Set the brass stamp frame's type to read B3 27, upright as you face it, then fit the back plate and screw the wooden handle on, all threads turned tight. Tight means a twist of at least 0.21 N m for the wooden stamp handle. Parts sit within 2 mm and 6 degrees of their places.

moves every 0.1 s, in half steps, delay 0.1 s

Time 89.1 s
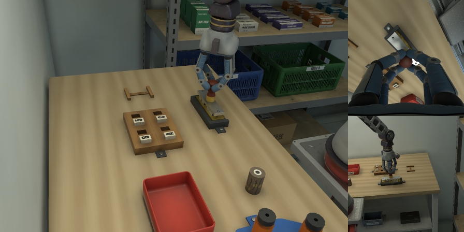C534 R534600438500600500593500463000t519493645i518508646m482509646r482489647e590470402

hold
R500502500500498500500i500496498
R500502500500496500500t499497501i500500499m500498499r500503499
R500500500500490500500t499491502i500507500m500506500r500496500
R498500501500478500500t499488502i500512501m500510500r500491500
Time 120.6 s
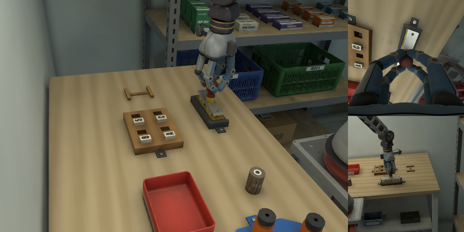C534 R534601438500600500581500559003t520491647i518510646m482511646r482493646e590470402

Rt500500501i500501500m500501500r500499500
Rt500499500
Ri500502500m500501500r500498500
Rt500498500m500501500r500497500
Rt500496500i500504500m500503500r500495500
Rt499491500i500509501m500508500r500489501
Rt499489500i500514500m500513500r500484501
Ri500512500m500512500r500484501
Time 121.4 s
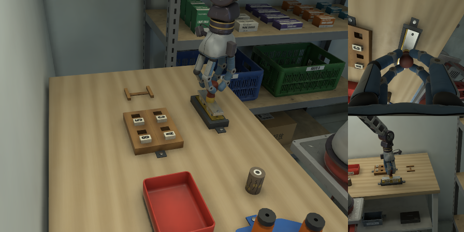C534 R534601438500600500582500558016t519484646i518516647m482516646r482486646e589470403

Ri500505500m500505500r500493500
Ri500499500m500500501r500499500
Rm500498500r500503500
hold
hold
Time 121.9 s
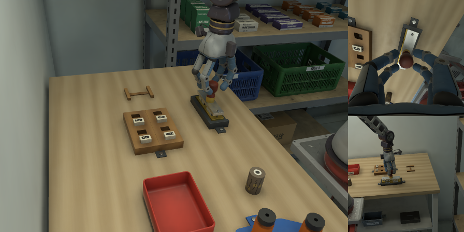C534 R534601438500600500582500557028t519478646i518522646m482523647r482477646e589470403

R500484500t499498500i500502500m500502500r500498500
R500466500t499494500i500506500m500506500r500494500
R502442499t500491500i500509500m500509500r500491500
R505428496t500490500i500511500m500511500r500489500
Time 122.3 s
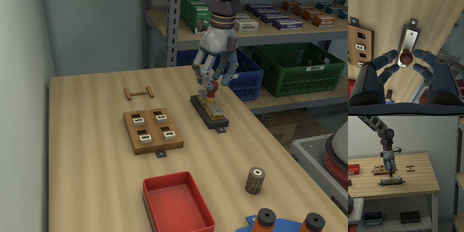C534 R534597438500600500582500557035t518474647i518525646m482526647r482474646e591469401

R519418488t500489500i500512500m500511500r500489500
R534422480t500489500i500512500m500512500r500488500
R548434471t500491500i500510500m500509500r500491500
R551450468i500506500m500506500r500494500
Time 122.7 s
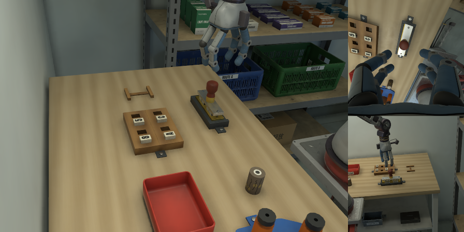C534 R539580435499600500582500557062t518460647i518539647m482539647r482461647e604466393

R542466473
R528480481
R512490492
hold
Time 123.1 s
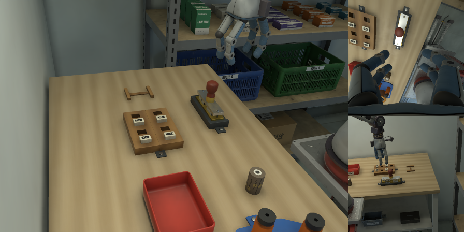C534 R546574430499600500582500557070t518457647i518543647m482543647r482457647e616465386

hold
hold
hold
hold
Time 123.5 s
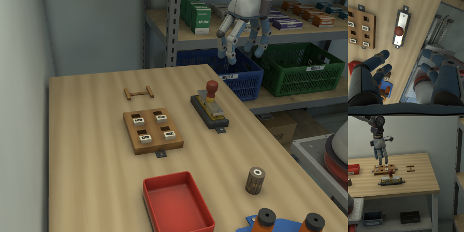C534 R547574430500600500582500557070t518457647i518543647m482543647r482457647e616465385

hold
hold
hold
hold
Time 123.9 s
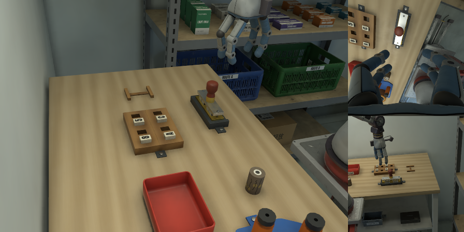C534 R546574430500600500582500557070t518457647i518543647m482543647r482457647e616465385

done
